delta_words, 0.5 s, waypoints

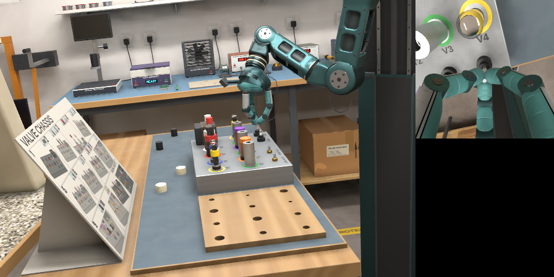R 115 341 1413, 0 100 0, 70 0 72, 2, tips 0 -10 152, 8 5 152, -8 4 152. Base. Camera 452, -3 26 96, 99 10 0

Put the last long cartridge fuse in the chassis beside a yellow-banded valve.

R down 4 tipaway 0 close 2t500506497i493494496m507494496 B500500500
